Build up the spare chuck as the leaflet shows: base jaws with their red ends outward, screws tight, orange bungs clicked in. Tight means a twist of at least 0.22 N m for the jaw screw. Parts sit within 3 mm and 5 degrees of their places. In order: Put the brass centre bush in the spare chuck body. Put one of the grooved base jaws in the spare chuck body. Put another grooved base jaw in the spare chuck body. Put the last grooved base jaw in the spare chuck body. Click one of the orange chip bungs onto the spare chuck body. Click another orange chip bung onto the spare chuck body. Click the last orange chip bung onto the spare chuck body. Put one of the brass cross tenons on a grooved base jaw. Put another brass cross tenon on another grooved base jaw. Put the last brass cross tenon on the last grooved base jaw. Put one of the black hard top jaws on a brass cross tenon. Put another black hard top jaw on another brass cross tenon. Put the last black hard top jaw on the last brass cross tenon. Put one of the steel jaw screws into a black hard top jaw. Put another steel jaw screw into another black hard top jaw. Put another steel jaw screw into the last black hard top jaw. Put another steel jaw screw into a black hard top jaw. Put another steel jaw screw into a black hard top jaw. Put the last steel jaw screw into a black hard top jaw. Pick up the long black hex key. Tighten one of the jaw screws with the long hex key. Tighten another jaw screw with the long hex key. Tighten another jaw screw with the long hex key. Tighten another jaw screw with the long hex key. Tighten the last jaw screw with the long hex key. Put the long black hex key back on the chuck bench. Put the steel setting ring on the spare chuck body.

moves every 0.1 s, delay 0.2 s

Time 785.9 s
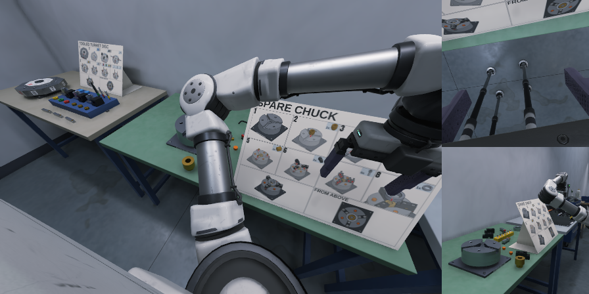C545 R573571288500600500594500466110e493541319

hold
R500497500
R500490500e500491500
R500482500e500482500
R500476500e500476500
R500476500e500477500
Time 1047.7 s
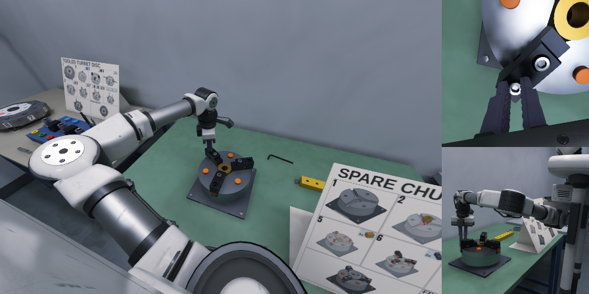C545 R489618360500600500502500400013e435557286

R499502500500560500500
R499502500500560500500
R500502500500559500500
R500502500500559500500
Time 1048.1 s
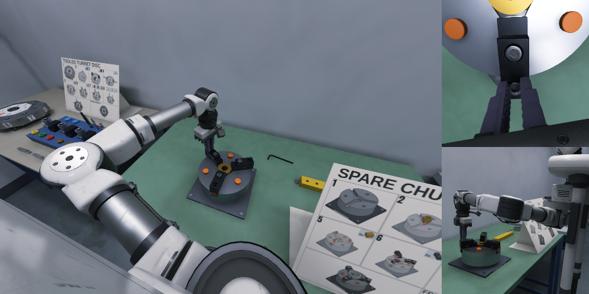C545 R489619360500600500428500431013e434562287

R500502500500560500500
R500502501500559500500
R500502501500559500500
R500502500500559500500e499513502
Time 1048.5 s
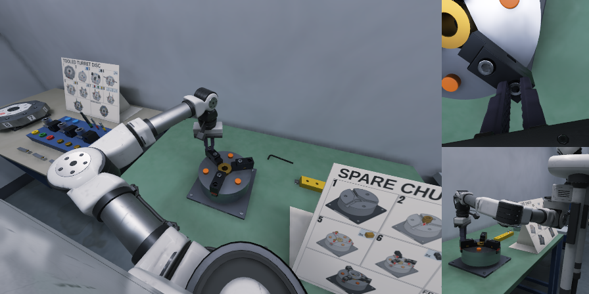C545 R489619360500600500400500508013e433566288

R501502500500560500500
R501502500500560500500
R501502500500560500500
R501502500500559500500
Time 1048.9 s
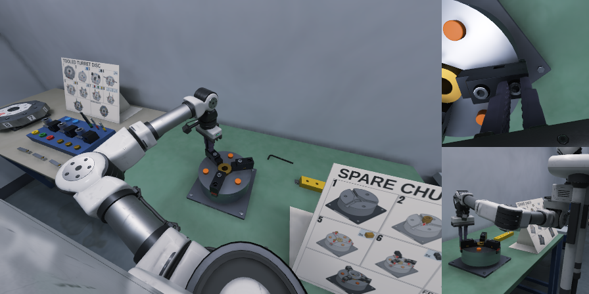C545 R489619360500600500439500579013e433570289

R501502500500559500500
R501502499500559500500
R501502499500559500500
R501502499500560500500
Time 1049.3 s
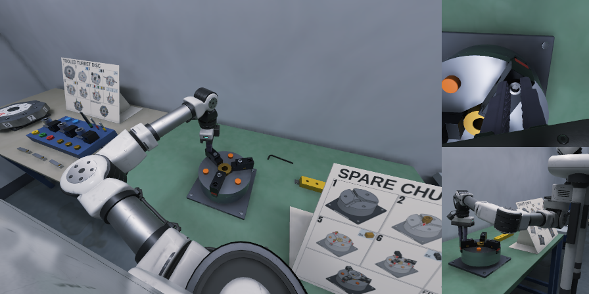C545 R489619360500600500518500598013e433573289

R501502499499560500500e501497501
R501502499499559500500e501492500
R501502499500559500500
R501502499500558500500
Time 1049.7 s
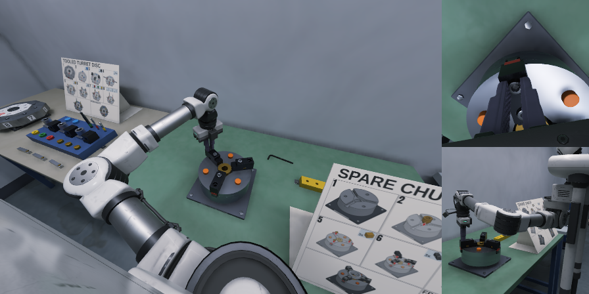C545 R489619360500600500586500552013e433574289

R501502499500553500500
R501502499500543500500
R501502499500526500500
hold
